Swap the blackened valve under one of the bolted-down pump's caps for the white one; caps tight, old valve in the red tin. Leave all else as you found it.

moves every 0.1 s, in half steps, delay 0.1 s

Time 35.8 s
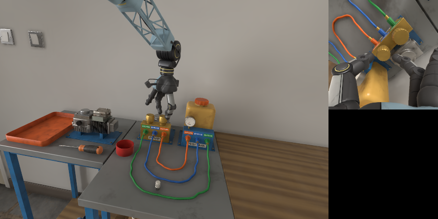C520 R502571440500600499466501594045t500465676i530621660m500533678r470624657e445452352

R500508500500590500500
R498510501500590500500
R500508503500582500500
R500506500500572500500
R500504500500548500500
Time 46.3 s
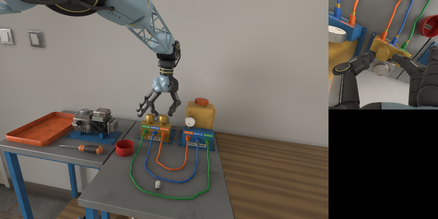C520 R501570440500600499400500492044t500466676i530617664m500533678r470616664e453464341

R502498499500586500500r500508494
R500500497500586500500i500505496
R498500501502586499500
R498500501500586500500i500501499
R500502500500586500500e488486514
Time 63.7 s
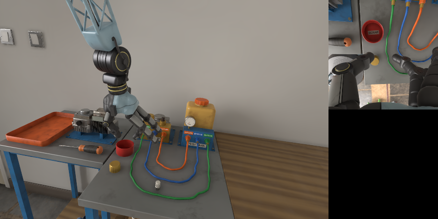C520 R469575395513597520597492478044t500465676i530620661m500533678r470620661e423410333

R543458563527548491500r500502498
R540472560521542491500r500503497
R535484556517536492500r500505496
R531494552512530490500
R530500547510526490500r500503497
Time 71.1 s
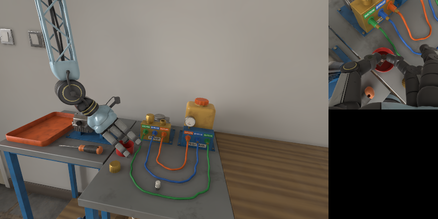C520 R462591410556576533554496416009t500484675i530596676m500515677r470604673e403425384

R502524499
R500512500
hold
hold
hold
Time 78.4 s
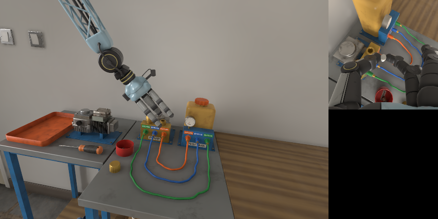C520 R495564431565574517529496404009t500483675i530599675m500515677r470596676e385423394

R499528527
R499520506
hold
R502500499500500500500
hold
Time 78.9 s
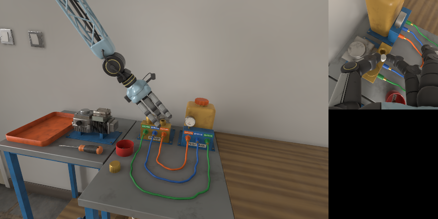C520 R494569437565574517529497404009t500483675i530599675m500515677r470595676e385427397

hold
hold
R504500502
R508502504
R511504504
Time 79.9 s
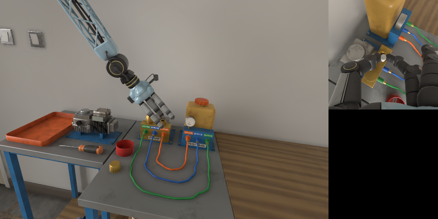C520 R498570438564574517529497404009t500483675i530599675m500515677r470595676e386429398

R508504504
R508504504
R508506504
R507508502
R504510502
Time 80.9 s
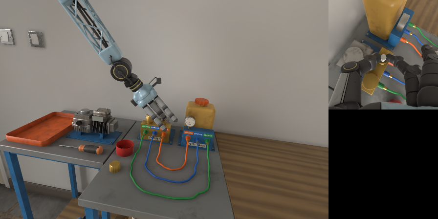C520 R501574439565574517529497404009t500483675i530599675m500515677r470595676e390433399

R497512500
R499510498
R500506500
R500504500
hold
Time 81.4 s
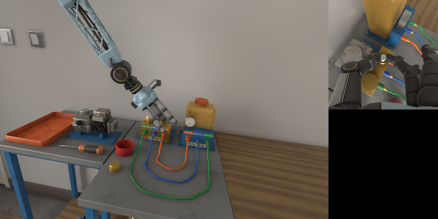C520 R501576439565574517529497404008t500483675i530599675m500515677r470595676e391434399

hold
R500500500
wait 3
R500502500500498500500t500512495m500482493
R500504500t500502499m500497499
R502504499500498500500t500499500m500501500
R502504499500496500500
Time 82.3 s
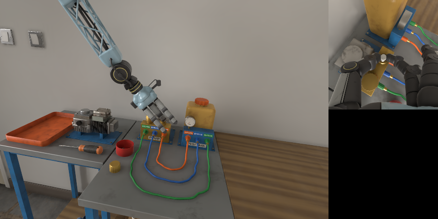C520 R501576439565574518530496405010t500482675i530599675m500516677r470595676e392434398

Rt500499500m500501500
R502502499501496502500m500501500
Rt500497500m500505501
R500500500500496500500t500492500i500511493m500510501r500513493
R500492500500496500500t500486500i500515491m500516502r500517491
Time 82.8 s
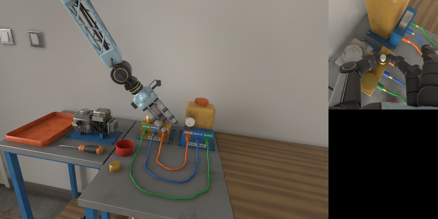C520 R501576439564574520533497406014t500480676i530599675m500517676r470595676e395432395

R500478500500496500500t500486500i500515490m500516501r500519489
R499458496497502503500t500489500i500513490r500514490
R492448486494502505500i500506495m500505500
R471460467482484512500i500507494r500505496
R456482433469462519500i500506495r500506495
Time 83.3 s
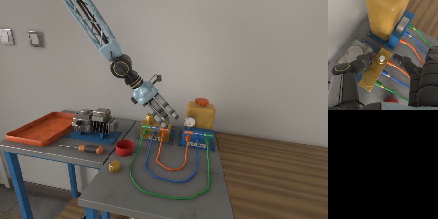C520 R500569438563576519534495406047t500464676i530614666m500534678r470615665e390428395

R451496416465448523500
R448500416467442526500i500506495r500505496
R444502421472440525500r500505496e551450410
R449502423477440526500r500505496e548460416
R450504425480440526500i500505496r500503497
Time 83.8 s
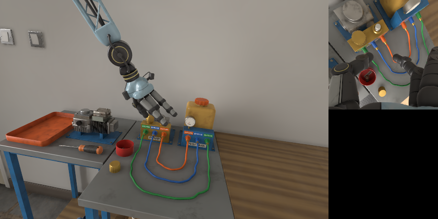C520 R485568417536592518577483438048t500463676i530618663m500535678r470622660e399411372

R451506426483440524500i500505496
R450514425485440523500i500505496
R449526423485440523500i500504496r500501499
R449540428484442518500
R452556434483446511500i500503497
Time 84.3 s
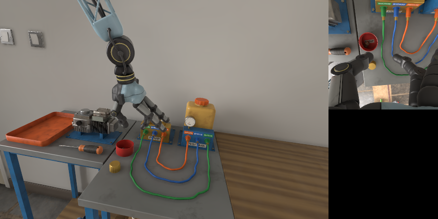C520 R471572398508598516599494489048t500463676i530622659m500535678r470624657e410408355

R455566441482452507500i500505496
R461570449483458504500
R469562461484466503500i500503497
R477546472488476502500
R485526481493486501500
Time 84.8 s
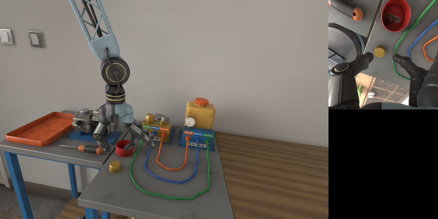C520 R461587385500600503596499526048t500463676i530625657m500535678r470624657e416414358

R494512489
hold
hold
hold
R500514500
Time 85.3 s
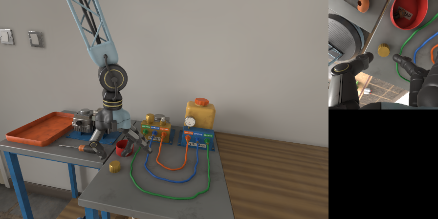C520 R459591382499600500595500532048t500463676i530625657m500535678r470624657e416417360

R503528500
R503538500
R502540499
R502534499
R500526500
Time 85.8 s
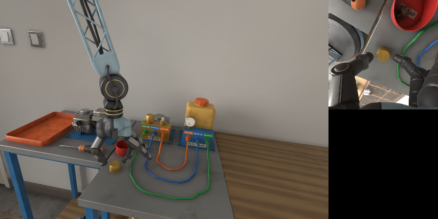C520 R460599382499600500595501532048t500463676i530625657m500535678r470624657e420422362

R500512500
hold
R500500500
hold
Rt500501500m500498500
Rt500505500m500495500
Rt500508500m500491500
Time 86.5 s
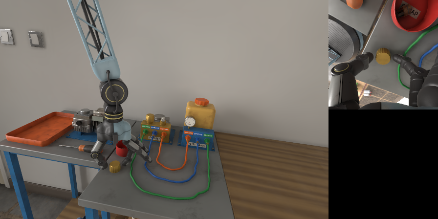C520 R460601382499600500595500532047t500463676i530625657m500534678r470624657e422425363

Rt500510500m500495500
Rt500505500m500495500
Rt500503499i500499501m500492498
Rt500512496i500494505m500477492r500494505
Rt500522492i500493506m500464485r500493506
R500496500t500525490i500493506m500462482r500492506
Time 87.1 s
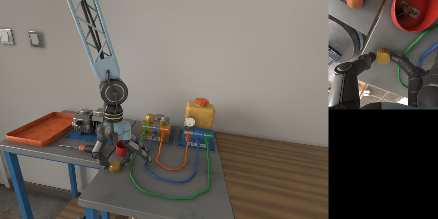C520 R460601382499600500595500532034t500470676i530622659m500527678r470622659e422425363

R500480500t500526490i500492506m500462482r500492506
R500458500500496500500i500492506r500492506
R505430506500478500500i500492506r500492505
R511410514500454500500i500492505r500492505
R517410525500426500500i500492505r500492505
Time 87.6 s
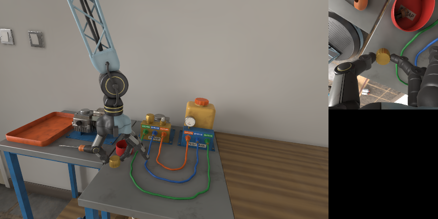C520 R461591383500600500591500542033t500471675i530611668m500527678r470609668e416415358

R521422532500406500500i500492505r500492505
R524434532500398500500i500492505r500492505
R524438532498396501500i500494503r500493504
R525440534500396500500
R529446539500398500500
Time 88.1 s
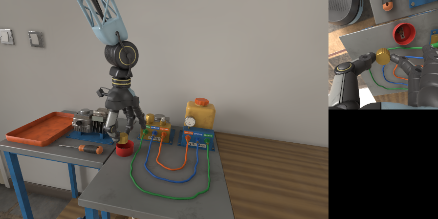C520 R466571391500600500525501597033t500471675i530599675m500527678r470599675e416408346

R531454542500398500500i500497501
R533460548501398502500
R535468554501398502500i500496501r500499500
R540476555500400500500
R542486561500404500500
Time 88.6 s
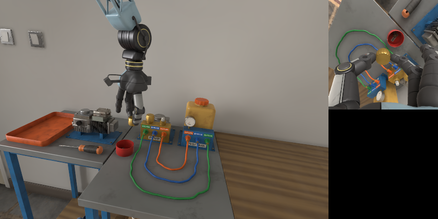C520 R475560404499600500435500576033t500471675i530595676m500527678r470596676e424413338

R544490567501406502500r500498500
R548494569503408500500
R548494569502408499500
R545494569502410499500
R544494567502412499500
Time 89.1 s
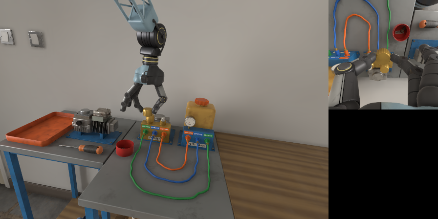C520 R487558421499600499400499500033t500471675i530594676m500527678r470594676e437428339

R544496565502414499500
R542496561502416499500
R536496558502418499500
R529496546502430499500
R522496534502448499500
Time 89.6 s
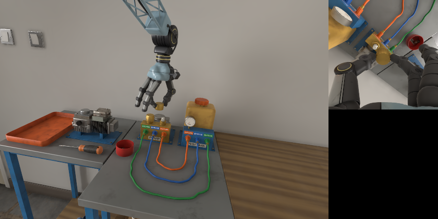C520 R498557438499600499429499430033t500471675i530594676m500526678r470594676e445445346

R512496518502470499500
R505498506502488499500
hold
hold
R502516499
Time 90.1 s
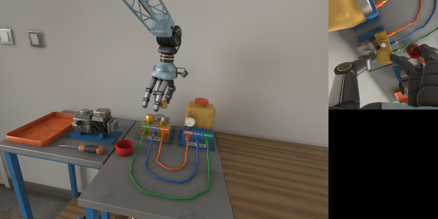C520 R501557441499600500444500417033t500471675i530594676m500527678r470594676e445448347

R505534496
R508548494e513530500
R509550495e514534502
R505550496e511530504
R502544499e508524507
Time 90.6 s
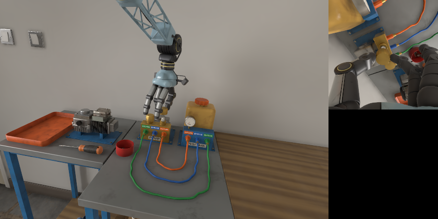C520 R502567440499600500443500418033t500471675i530594676m500526678r470594676e448455347

R497534500e507518505
R500520500500504500500
R499510498500512500500
R500504500500524500500
R497500500500542500500
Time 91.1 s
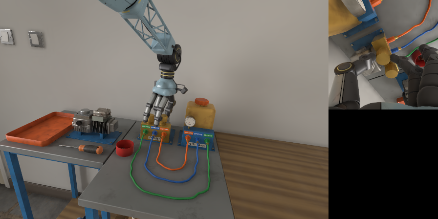C520 R502574440499600500440499420033t500471675i530594676m500527678r470594676e449458348

R497502500500560500500
R497502500499576498500
R497502500499586498500
R497500500500588500500
R497500500500588500500
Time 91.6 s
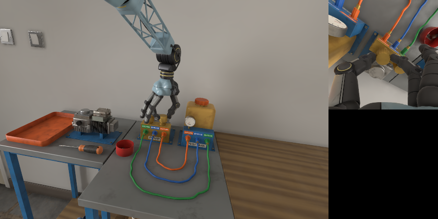C520 R502574440500600500406500466032t500471675i530594676m500527678r470594676e446454352

R496498501500590500500
R496498501500590500500
R496498501500592500500e484486518
R496496501500592500500
R497496503500594500500
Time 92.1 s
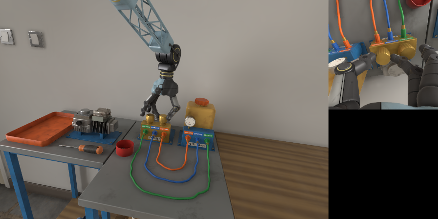C520 R502574440500600500412499547032t500471675i530594676m500526678r470594676e441449358

R497496503500594500500
R497496503500594500500
R497496503500594500500
R498494504500594500500
R498494504497594500500
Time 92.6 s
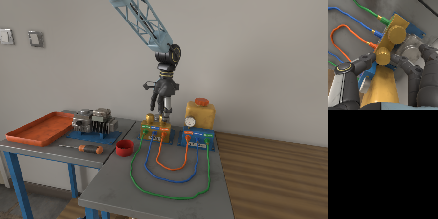C520 R501574440499600501487499599032t500471675i530594676m500526678r470594676e435446366

R498494504497594500500
R498494504500594500500
R498494504502566499500
R497494503500528500500
hold
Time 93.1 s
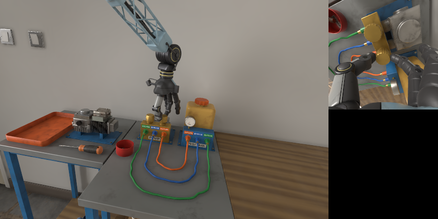C520 R502574441500600500555500583032t500471675i530594676m500526678r470594676e430445372

hold
R500492500500496500500t500517495m500474491
R502492499500494500500t500504499m500493498
R502490499500492500500t500499500m500501500
R500488500500488500500
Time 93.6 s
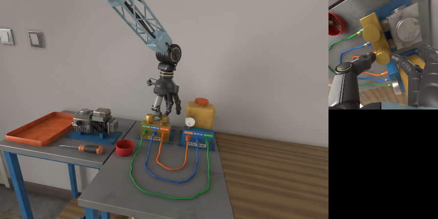C520 R502573441499600500556500583035t500470676i530594676m500527678r470594676e430445371

R500492500500466500500t500500499
R500500500500440500500t500500499m500501500
R502502499500422500500t500496500i500504498m500505500r500504498
R502496499500412500500t500495500e525506470
R499492498500406500500
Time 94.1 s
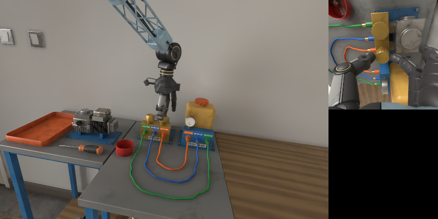C520 R502572441499600500519500598038t500468675i530594676m500529678r470595676e433445368

R500490497500406500500t500498500i500512494r500512494
R499492498500406500500i500515492r500515492
R500494500500406500500i500520488r500520488
R500496500500406500500
R500498500500406500500i500512491r500512491
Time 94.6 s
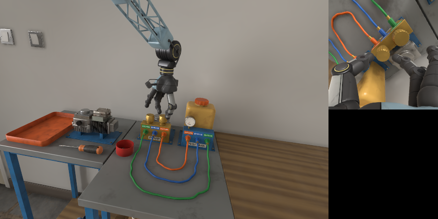C520 R502570440500600500431500572045t500465675i530615665m500533678r470615665e439447359

R499498498500408500500t500500501i500507494r500507494
R499500498501410502500
R500500500501410502500i500503498
R500500500500410500500e520520477
R500504500500412500500r500501499
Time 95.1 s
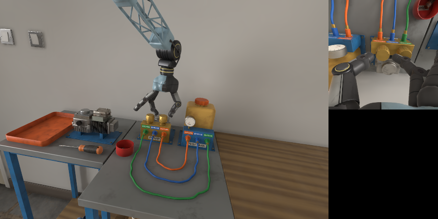C520 R502570440499600500400499495045t500465676i530625657m500533678r470624657e444450353

R500520500500420500500
R502526499500438500500i500501499
R498518501500468500500
R498504501
Ri500502498
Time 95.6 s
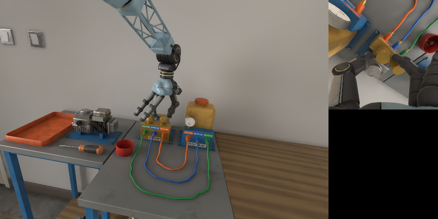C520 R502574440499600500416499445045t500465676i530623658m500533678r470625657e447455351

hold
Rt500503500m500497500
R502500499500504500500t500506500i500502498m500495500
R503500497500506500500
R502500499500506500500t500506500m500495500
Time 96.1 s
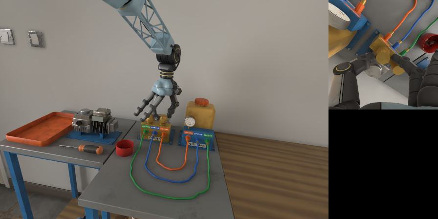C520 R502574440499600500415499447039t500468676i530622659m500530678r470625657e447455351

R500500497500506500500t500503499m500496499
R499500498500508500500t500512496i500499500m500481494r500495504
R500500500500522500500t500522492i500496503m500468487r500493506
R500500500500554500500t500526490i500493506m500463483r500493506
R500500500500580500500i500494505r500492506
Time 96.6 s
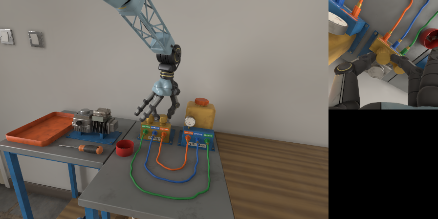C520 R502574440499600500406499466033t500471676i530615665m500527677r470619662e446454352

R498498501500588500500t500526490i500495503m500462483r500492506
R498498501499588498500i500495503r500492506
R498498501499590498500r500492505e485486520
R498498501500594500500i500501499r500492505
R500498500500594500500r500492505
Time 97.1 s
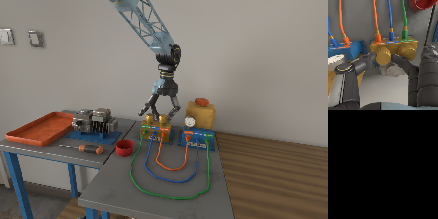C520 R502574440499600500408500539033t500471675i530604673m500527677r470608669e442451357

R500498500500594500500r500492505
R498498501499594498500r500492504
R501500502499594498500
R500500503500592500500
R500500503500592500500r500497501
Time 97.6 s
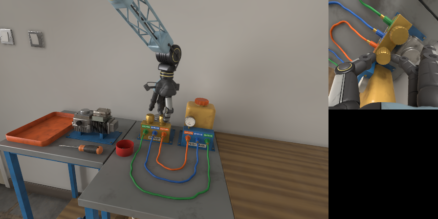C520 R502574440499600500471500596033t500471675i530603674m500527677r470597675e437448363

R501500502499594498500
R501500502499594498500
R501500502500592500500
R501500502500566500500
hold
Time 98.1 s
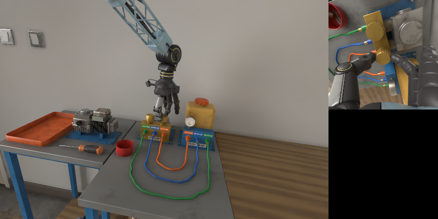C520 R502574440499600500555500583033t500471675i530603674m500527677r470595676e431445371

R501500502500506500500
hold
Rt500523492m500466486
R501498502500496500500t500511497i500502499m500484495
R501496502500494500500t500500499i500501500m500500501
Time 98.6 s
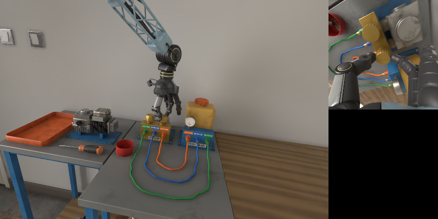C520 R502574440500600500558500582033t500471676i530603674m500527677r470595676e431445372

R501496502498492501500t500499500m500501500
R500494500498490501500
R500496500500472500500i500499500m500501499
R500498500502448499500t500499500i500504498m500502500r500505497
R502496499500426500500t500497499i500503499m500504500
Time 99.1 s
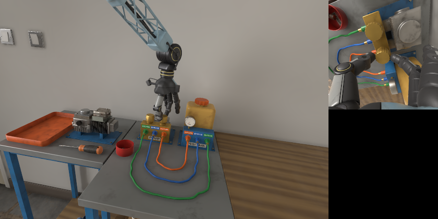C520 R502573440499600500544500590037t500468676i530602674m500528677r470595676e431445371

R500492497500412500500i500504498m500503500r500505498
R500490497500408500500
R499488498500406500500t500499500i500508494m500501500r500511494
R497490500500406500500i500507495r500515490e523506468
R499492498500406500500i500513490r500516489
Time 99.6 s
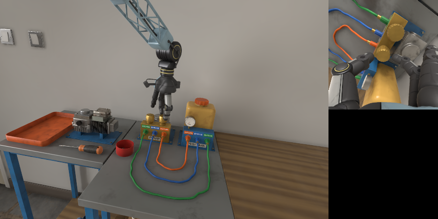C520 R502571440500600500464500593043t500465675i530608670m500532678r470605671e435445364

R500494497500406500500i500511492m500501501r500513491
R500496500500406500500r500508494
R500500500500408500500r500506495
R500500500501410502500i500506495r500504496
R502500499500410500500i500506495
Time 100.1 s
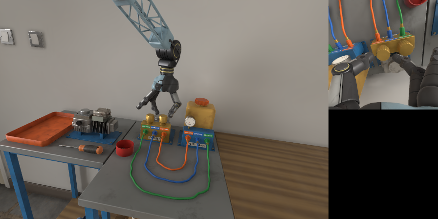C520 R502570440500600500406500533045t500465675i530619662m500533678r470622659e441448357

R500500500500410500500r500502499
R500504500500410500500
R500516500500418500500
R502528499500430500500
R500522500500458500500
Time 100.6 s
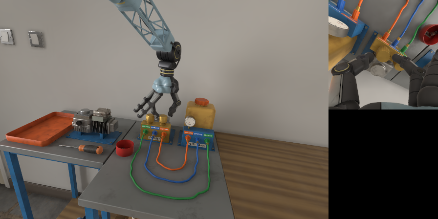C520 R502573440500600500413500451045t500465675i530623658m500533678r470625657e446454351

hold
hold
hold
R498500501500504500500m500497500
R498500501500506500500t500504501m500494500
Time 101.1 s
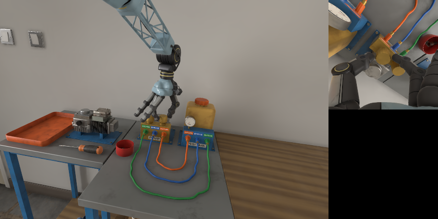C520 R502574440500600500416500446044t500465675i530623658m500532678r470624657e446455351

R498498501500506500500
R500498500500506500500t500504500m500494499
R500500500500508500500t500505500m500499500e503504497
R500500500500516500500t500505499i500501499m500492498
R500500500500542500500t500514496i500498502m500477492r500497503
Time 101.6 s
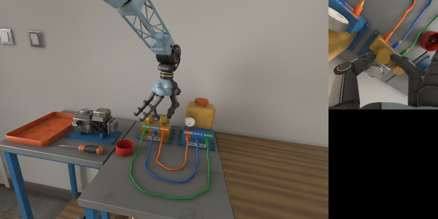C520 R502574440500600500412500453036t500469676i530623658m500528679r470624657e447455351

R498500501500572500500t500522492i500494505m500464485r500493506
R498500501500588500500t500524491i500491507m500463483r500491508
R498498501500590500500i500491507m500465484r500492506
R498498501500590500500t500522492i500494505m500467486r500492506
R500498500500592500500t500521493i500497502r500493505
